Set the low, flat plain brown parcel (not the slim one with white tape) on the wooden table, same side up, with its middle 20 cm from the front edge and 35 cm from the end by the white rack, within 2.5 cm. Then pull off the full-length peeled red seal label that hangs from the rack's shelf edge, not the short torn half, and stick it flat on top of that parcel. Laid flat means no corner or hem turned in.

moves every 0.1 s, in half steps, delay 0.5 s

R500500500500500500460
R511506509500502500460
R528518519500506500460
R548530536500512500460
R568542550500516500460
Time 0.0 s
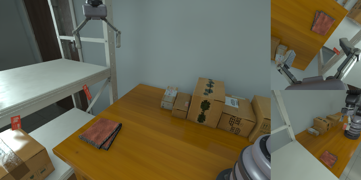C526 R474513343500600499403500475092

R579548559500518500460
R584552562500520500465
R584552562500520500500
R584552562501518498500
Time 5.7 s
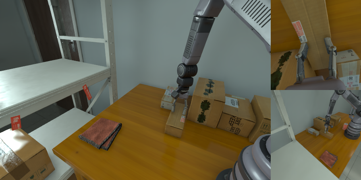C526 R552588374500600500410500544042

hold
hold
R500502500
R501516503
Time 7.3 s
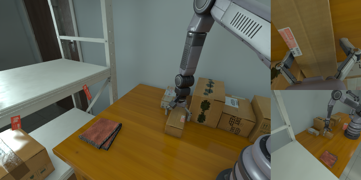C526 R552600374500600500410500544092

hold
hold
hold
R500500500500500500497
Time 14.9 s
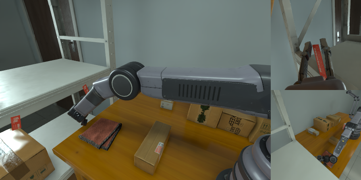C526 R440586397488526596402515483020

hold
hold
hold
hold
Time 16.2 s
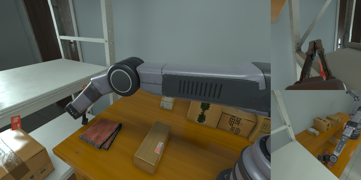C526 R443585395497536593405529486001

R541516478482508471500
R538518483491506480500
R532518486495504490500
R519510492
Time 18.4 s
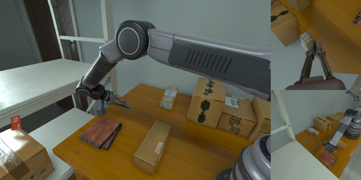C526 R494580368578561516439579498001

R519502425463558473500
R510502448470546480500
R505502468480530486500
R500502484489516491500
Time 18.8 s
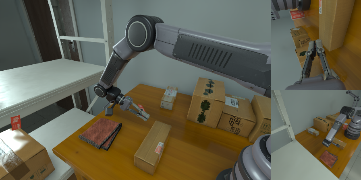C526 R513577344580537454459591501001

hold
hold
hold
R500504500
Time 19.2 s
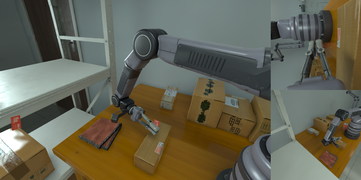C526 R516577331562511422473596492001

R500518500499498502500
R499534502497498505500
R497538501492498514500
R497532498484496523500
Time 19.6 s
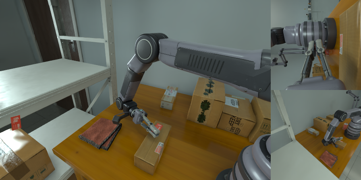C526 R516578329556505417476597489001

R498522496477496535500
R499512497469496544500
R500506500466496549500
R500504500463496550500
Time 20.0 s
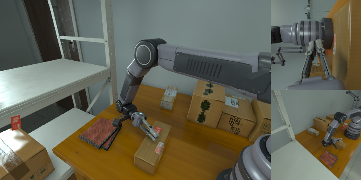C526 R516584329557505418471595486001

R501506498462498552500
R501506498462498552500
R500506500464496553500
R500506500465496551500
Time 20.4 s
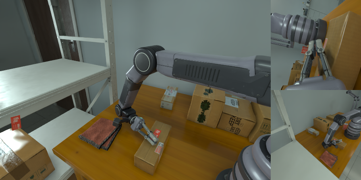C526 R516587329558505418448580469001

R501508498467496548500
R500508500470496543500
R500510500475498534500
R500510500484498523500
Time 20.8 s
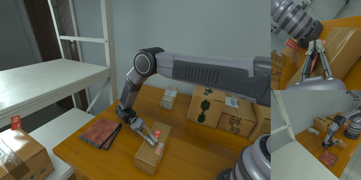C526 R516588329557505418425543450001

R502508501493500512500
hold
R501504498500500500500
hold
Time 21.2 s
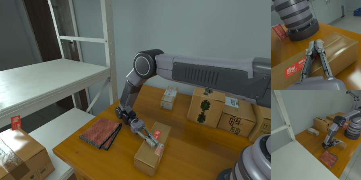C526 R516590329557505418418499443001

R499504497501500498511
R493502496
R488502493500500500518
R487502490
R487502490502500501517
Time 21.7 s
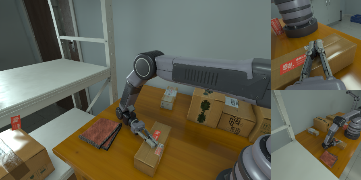C526 R516590329557505418418493443001

R492502493
R495502497
R498502499
hold
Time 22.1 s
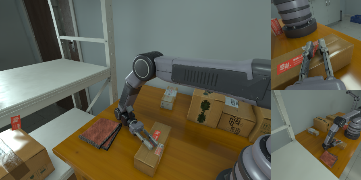C526 R514590327557505418418492443020

hold
R500502500512502484500
R498500499520502470500
R497500498515502479500
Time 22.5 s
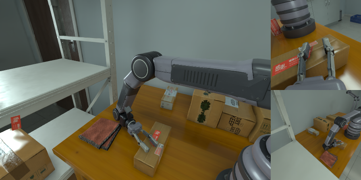C526 R513590326557505418419493442030

R493500496507500492491
R490502494
R490502494500500500483
hold
hold
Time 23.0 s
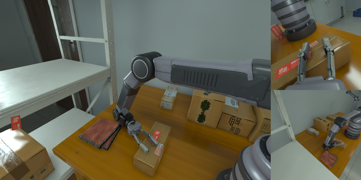C526 R513590326557505418418508443030

hold
R500502500499500502500
R500502500493500512500
R500504500485498521500
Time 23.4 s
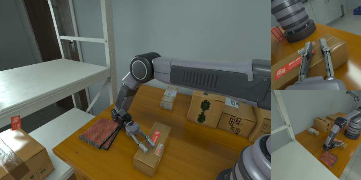C526 R511590325557505418418510443014

R500502500488498516500
hold
R500496500503500499500
R505488503505502496500
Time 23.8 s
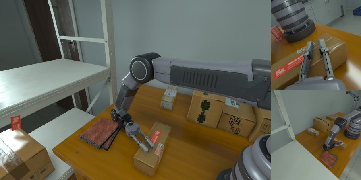C526 R511591325557505418418506443012

R526484527
R545490550501500498500
R545498553
R534506541
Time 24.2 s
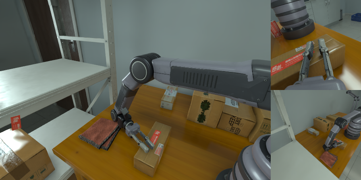C526 R511590325558505418418498442012

R519514523
R508518507
hold
hold
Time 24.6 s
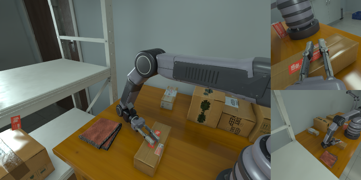C526 R518588334557505418418500443012

R498496499
R499490502
R505492510
R511498521
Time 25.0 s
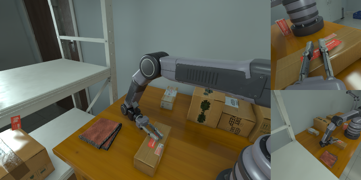C526 R521591337557505418418500443012

R510506515
R504512505
hold
R500504500
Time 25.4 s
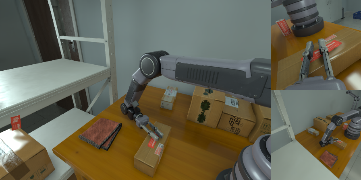C526 R521589338557505418418500443012

hold
hold
R499486502503500502500
R498468503507500504540
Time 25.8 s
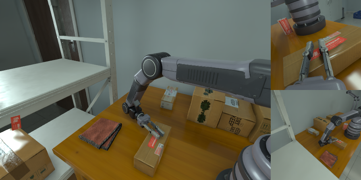C526 R523591339557505418418500443012

R491458511520500514540
R486460520533500522540
R483462525541500529540
R483464525543500530540
R483464525543500530540
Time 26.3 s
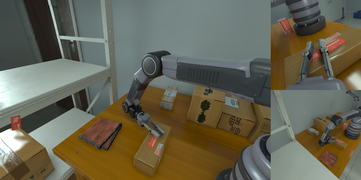C526 R522587340557507418418500443013

R483468525539500528540
R486474520532500521540
R490482513521500515532
R494492506512500507500
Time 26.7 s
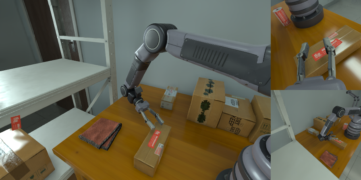C526 R519580344553536424418500443038

R499498502503500502500
hold
hold
R499508483487500490460
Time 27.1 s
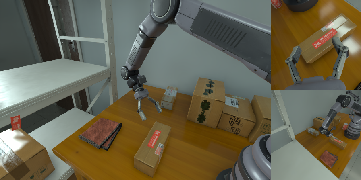C526 R516574349544564437418500443073

R498516464475500483460
R497522451467500478460
R494524448463500473460
R496526444459500471460
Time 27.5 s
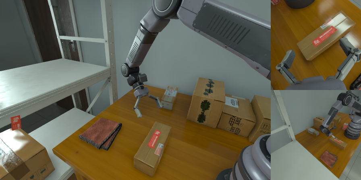C526 R516573349543567439418500443092

R496528444459500471460
R496528449463500473460
R496530456467500478460
R499534471479502485460
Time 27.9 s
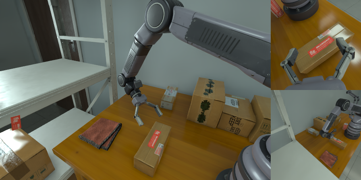C526 R515577341550548428418500442078

R500538488491500495463
R499534497498500499500
R500528500
hold
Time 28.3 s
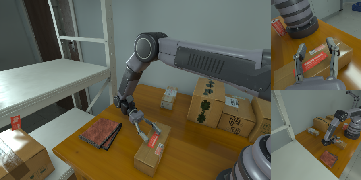C526 R514584328557510419418500442037

R500506500
hold
hold
R500488500503500502500
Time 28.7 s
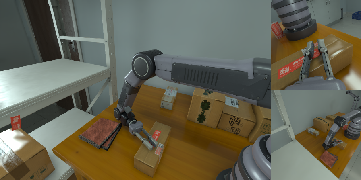C526 R514590327557505418418500443005

R498470503508500507540
R491460511520500514540
R486460520532500524540
R483462525541500529540
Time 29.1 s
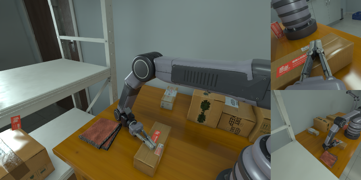C526 R514591327557504418418500443000

R482464526543500530540
R482464526543500530540
R483466525539500528540
R487474518532500521540
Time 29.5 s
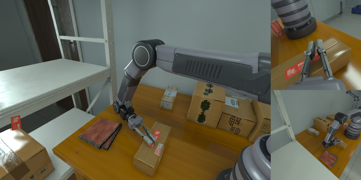C526 R513585328557517419418500443008

R491482511521500515540
R496492507511500509536
R498498503503500502500
hold
